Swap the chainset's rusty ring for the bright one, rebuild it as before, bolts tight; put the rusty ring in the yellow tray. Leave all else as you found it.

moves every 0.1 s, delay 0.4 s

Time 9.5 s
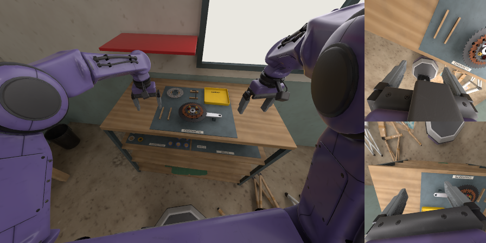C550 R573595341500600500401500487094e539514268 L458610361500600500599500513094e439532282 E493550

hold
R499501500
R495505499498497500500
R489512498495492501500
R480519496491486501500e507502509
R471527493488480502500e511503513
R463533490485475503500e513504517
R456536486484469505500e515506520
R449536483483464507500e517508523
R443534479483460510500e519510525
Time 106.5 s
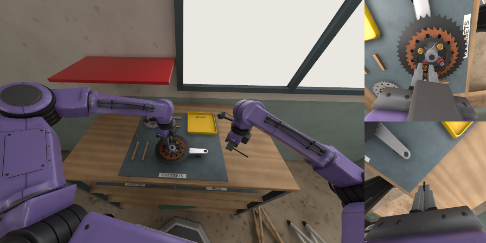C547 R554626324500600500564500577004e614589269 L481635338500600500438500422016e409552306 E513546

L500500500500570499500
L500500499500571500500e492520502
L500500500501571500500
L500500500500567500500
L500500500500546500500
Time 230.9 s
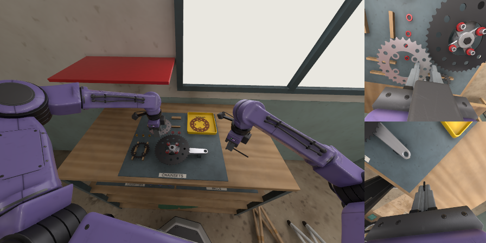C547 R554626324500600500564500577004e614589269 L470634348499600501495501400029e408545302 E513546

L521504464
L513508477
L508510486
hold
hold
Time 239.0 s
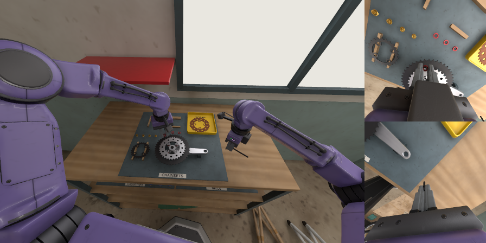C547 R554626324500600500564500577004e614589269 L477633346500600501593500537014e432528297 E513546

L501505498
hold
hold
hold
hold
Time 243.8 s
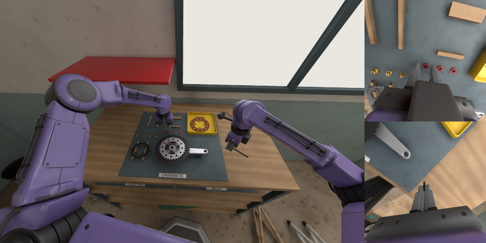C547 R554626324500600500564500577004e614589269 L474650368500600500600500495028e433549312 E513546

hold
L500500500500500500472
hold
hold
hold
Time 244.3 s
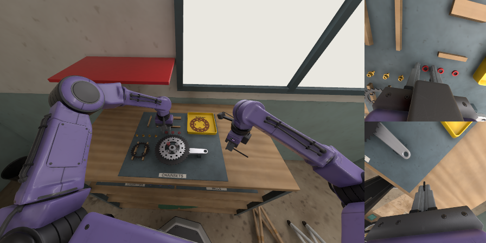C547 R554626324500600500564500577004e614589269 L474652368500600500600500496028e434550313 E513546

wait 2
L500495500
L500489500
L501483499500502500500
L502479496500505500500e492490494
L508472487500513500500
L514465476500521500500
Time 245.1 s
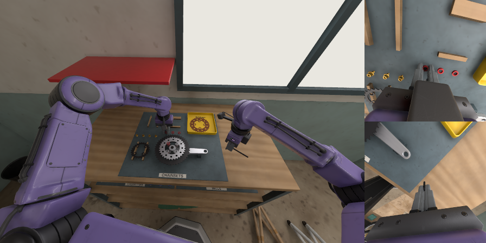C547 R554626324500600500564500577004e614589268 L474652368500600500600500495015e434549312 E513546

L520464464500526500500
L525468455500528500500
L529479450500529500500e495482486
L530488449499530500500
L526497455499529500500
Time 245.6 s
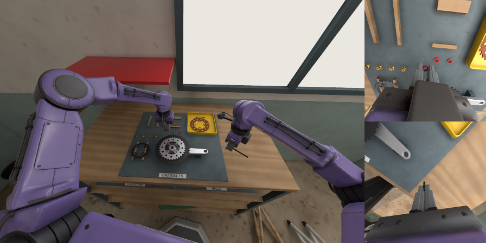C547 R554626324500600500564500577004e614589268 L478640363501600500597500478015e430541307 E513546

L521501465499526500500
L514507477500519500500
L508510487500513500500
L503509494500507500500
hold
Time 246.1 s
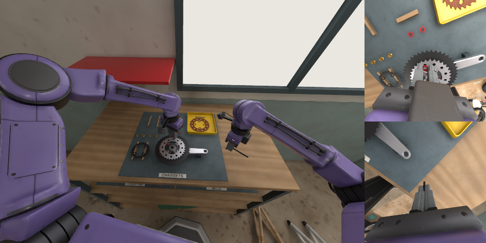C547 R554626324500600500564500577004e614589269 L490633342500600500578500438015e429535303 E513546

hold
hold
hold
hold
hold
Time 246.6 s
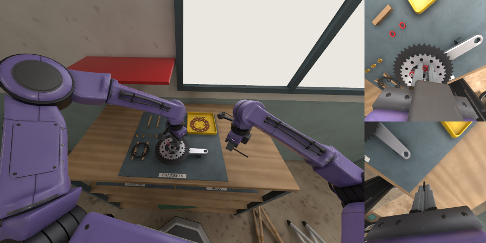C547 R554626324500600500564500577004e614589268 L492636338500600500568500426015e430535304 E513546

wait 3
L500501500
L500502500
L500503500
hold
L500501500
hold
hold
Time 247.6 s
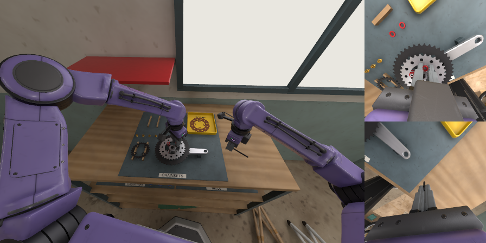C547 R554626324500600500564500577004e614589269 L492636338500600500568500426015e430536304 E513546

L500502500
L500504500500500500510
L500503500500500500509
hold
hold
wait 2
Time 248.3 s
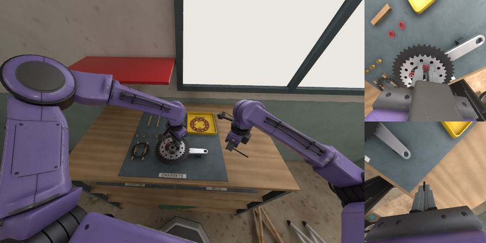C547 R554626324500600500564500577004e614589269 L492637338500600500568500426025e431536304 E513546

L500495500500501500500
L499491502500503500500
L499488508500510500500e493504502
L499490517500517500500e492511506
L498494530500523500500e494519512
L496499542500527500504e497525516
L492505549500529500500e498529518
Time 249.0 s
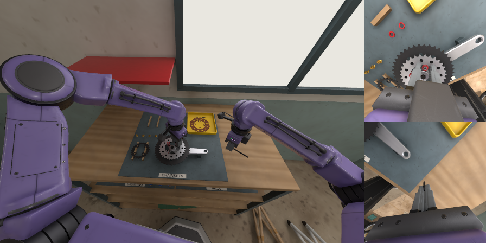C547 R554626324500600500564500577004e614589269 L492636338500600500566500425024e429536304 E513546

L486513550500530500500e499533518
L483522545500529500500e499534516
L483528537501527500500e499534515
L487529526501521500500
L492526516501516500500
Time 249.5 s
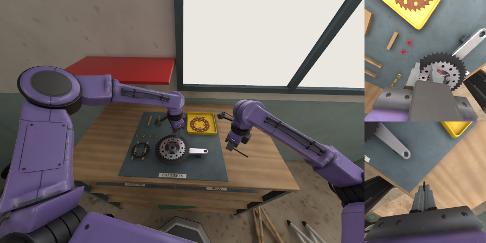C547 R554626324500600500564500577004e614589268 L490635354500600499533499406028e428547310 E513546

L496521508501510500500
L499516504501506500500
L500510501
hold
hold
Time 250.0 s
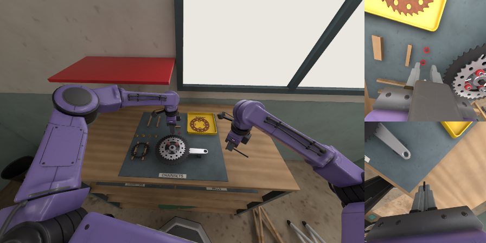C547 R554626324500600500564500577004e614589268 L485646367500600499499499400028e428559315 E513546

hold
hold
L500505500
L500509500
L500510500
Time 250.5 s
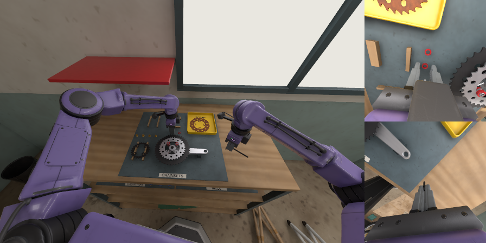C547 R554626324500600500564500577004e614589269 L485649368500600500495500400028e428560316 E513546

L500507500
hold
hold
hold
L500500500500500500472
hold
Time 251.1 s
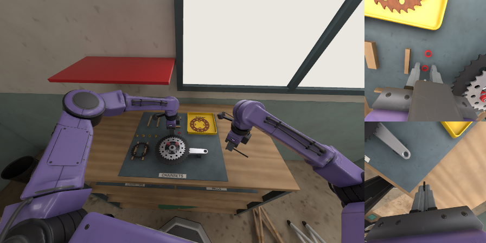C547 R554626324500600500564500577004e614589268 L485653368500600500495500400028e429562316 E513546

hold
hold
hold
hold
L500494500
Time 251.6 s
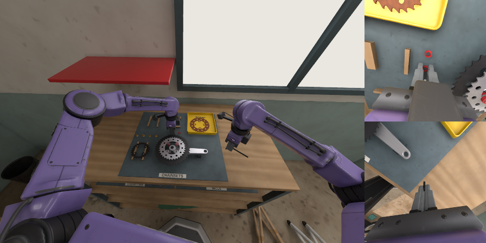C547 R554626324500600500564500577004e614589269 L485653368500600500495500400014e429562316 E513546

L500488500
L500483500500501500500
L500481497500503500500
L502474490500509500500e490488494
L503467480500515500500e485484491
L506463467500520500500e481480488
L508467455499523500500
L510477446499525500500
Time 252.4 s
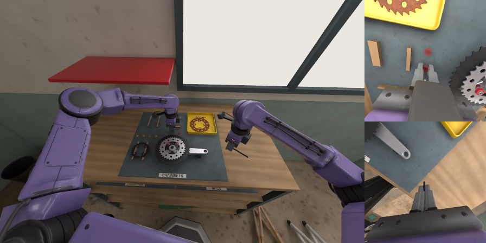C547 R554626324500600500564500577004e614589268 L485647367500600500493500400014e427558315 E513546

L510488441499526500500
L510495440499526500500e487491491
L510498443499525501500e490495494
L508501452499523500500
L506504463499521500500
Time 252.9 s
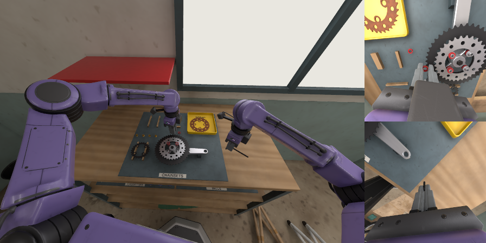C547 R554626324500600500564500577004e614589269 L488633350500600500462501408014e419549309 E513546

L504508476499516500500
L503510486500512500500
L502508494
L501504498
hold
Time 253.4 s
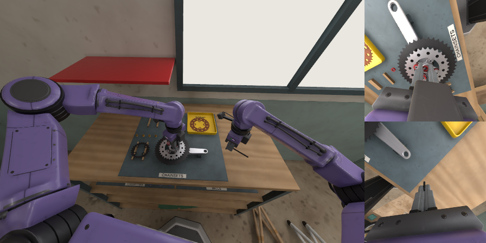C547 R554626324500600500564500577004e614589269 L491633329500600500431500427014e416548308 E513546

hold
hold
hold
hold
hold
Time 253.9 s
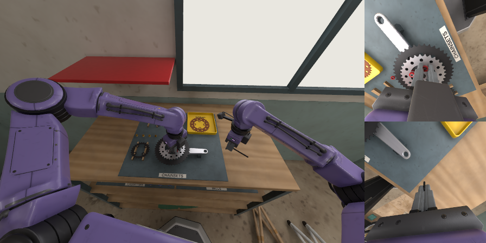C547 R554626324500600500564500577004e614589269 L492636326500600500426500433014e416549308 E513546

hold
L499500500
L499501500
L499503500
L500504500
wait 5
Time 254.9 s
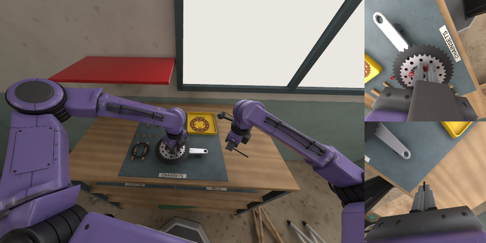C547 R554626324500600500564500577004e614589269 L492636327500600500426500433014e416549309 E513546

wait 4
L501501501
hold
hold
L499500501
L499500500500500500500
hold
hold
L500500499
hold
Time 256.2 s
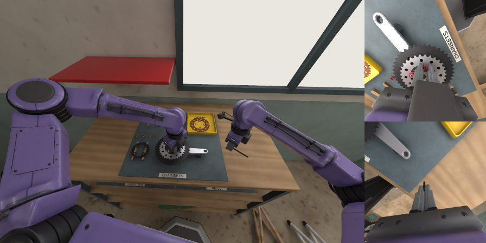C547 R554626324500600500564500577004e614589269 L492636327500600500426500433014e416549309 E513546

hold
L500501500
L500501501
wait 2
L500500500
hold
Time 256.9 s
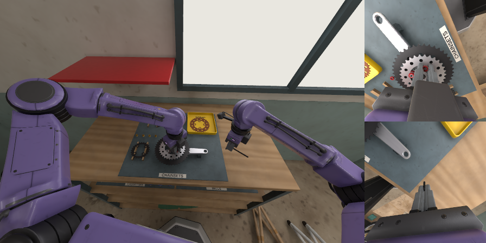C547 R554626324500600500564500577004e614589269 L492637327500600500426500433014e416549308 E513546

hold
L500502500
L500503500500500500510
L500503500
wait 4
L500495500500501500500
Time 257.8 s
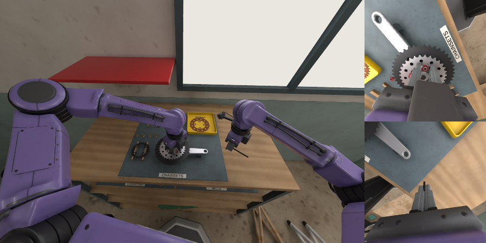C547 R554626324500600500564500577004e614589269 L492638327500600500426500433024e417550309 E513546

L500490502500502500500
L500488508500508500500
L501490517500514500500
L502493530500519500500e502513507
L503497541500522500504
L503499551500524500500
L503501555500525500500
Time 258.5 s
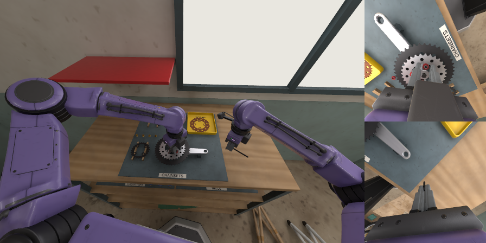C547 R554626324500600500564500577004e614589269 L492635328500600500422500437024e416549309 E513546

L503505557501525500500
L503511556501525500500e521527514
L503522548501524500500
L502530538501521500500
L502531525501516499500
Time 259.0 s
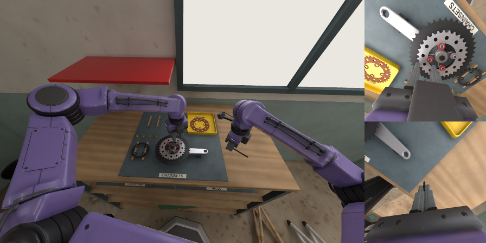C547 R554626324500600500564500577004e614589268 L493634348500600499405499468028e422557313 E513546

L501526515501512499500
L501520507501508500500
L500516503501504500500
L500510501
hold
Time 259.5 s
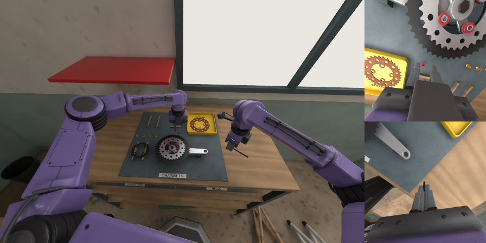C547 R554626324500600500564500577004e614589268 L494644366500600499400500499028e429569318 E513546

L500501500
hold
hold
L501505500
L502510500
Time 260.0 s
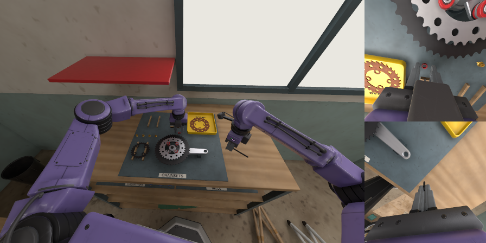C547 R554626324500600500564500577004e614589268 L494649367500600500400500505028e430571318 E513546

L501510500
L501507500
hold
hold
hold
L500500500500500500472
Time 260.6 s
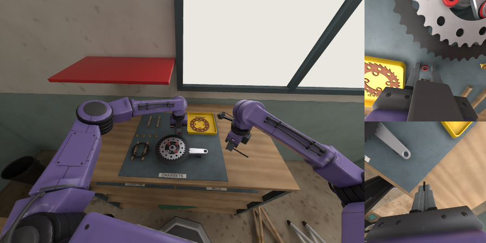C547 R554626324500600500564500577004e614589268 L495652367500600500400500504028e431573319 E513546

hold
hold
hold
hold
hold
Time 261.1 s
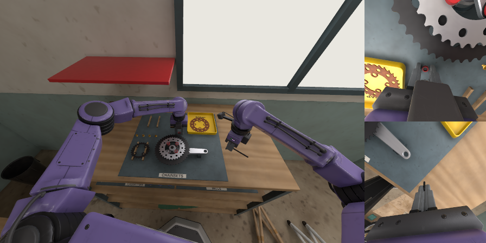C547 R554626324500600500564500577004e614589269 L495653368500600500400500505015e431573319 E513546

L499494500
L499488500
L500483499500501500500
L500480497500503500500e495495499
L498470492500508500500
L494461484500513500500
L488462469499520500500
L484471455499524500500
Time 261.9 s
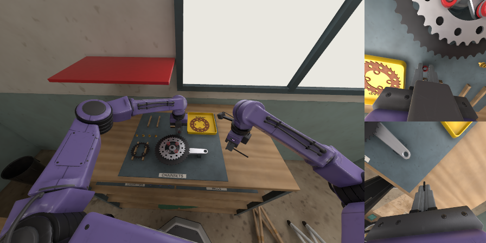C547 R554626324500600500564500577004e614589268 L495649368500600500400500505015e431571318 E513546

L481483445499526500500e457490484
L479491441499526500500e460496484
L479496441499526501500e461500483
L480498444499525501500e465501483
L484500453499524500500e473504486
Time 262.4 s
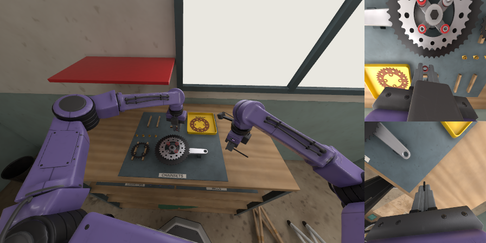C547 R554626324500600500564500577004e614589269 L491634356500600501405500531015e417563314 E513546

L488503463499521500500
L492508476499516500500
L496511486499511501500
L498509494499506501500
L500505498500503500500
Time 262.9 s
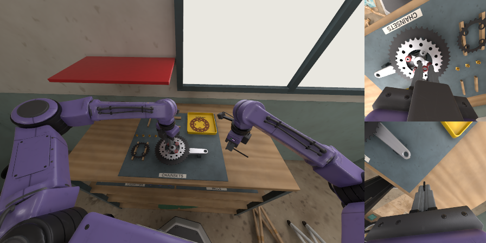C547 R554626324500600500564500577004e614589269 L482633332500600501423500564015e402564307 E513546

L500501499
hold
hold
hold
hold
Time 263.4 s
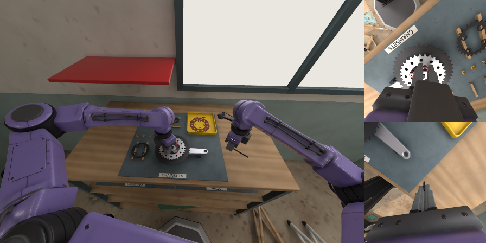C547 R554626324500600500564500577004e614589268 L481636327500600500433500574015e401566306 E513546

hold
hold
L500500500
L500501501
L500502501
L500504500
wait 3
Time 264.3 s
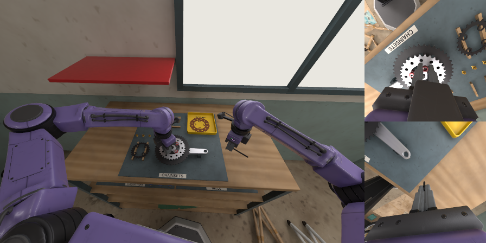C547 R554626324500600500564500577004e614589269 L481636327500600500433500574015e401566306 E513546

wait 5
L500502499
L500501498
hold
L501501499
hold
L500499501
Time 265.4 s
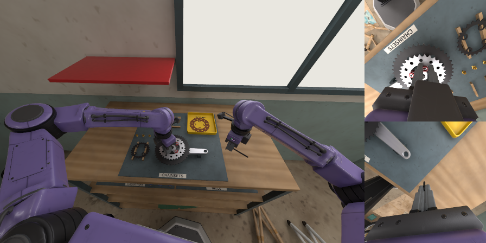C547 R554626324500600500564500577004e614589269 L481636327500600500433500574015e401566306 E513546

hold
hold
L499500500
L499500499
L500501499
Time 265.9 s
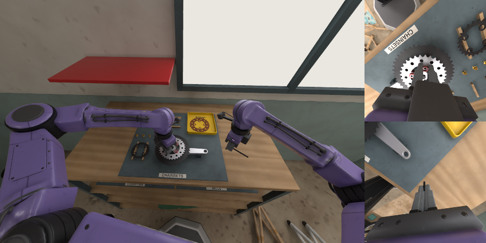C547 R554626324500600500564500577004e614589269 L481637327500600500433500574015e401566306 E513546

hold
L501501500
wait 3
L500502500
L500504500500500500510
L500504500500500500509
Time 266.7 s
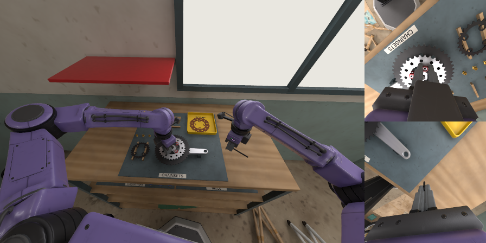C547 R554626324500600500564500577004e614589269 L481637327500600500433500574015e401566306 E513546

hold
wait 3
L499494499500497500500
L497489499500491500500
L489486499500472500500e490492491
L480488499500452500500e485491486
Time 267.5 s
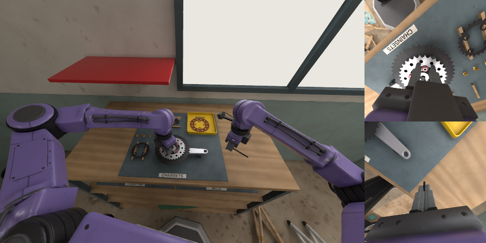C547 R554626324500600500564500577004e614589269 L481638327500600500433500574024e401566307 E513546

L468493499500437500500e475492478
L459498498500432500495e470498473
L453504498500431500500e465505468
L449509497500431500500e464512464
L449514497500430501500e465519463
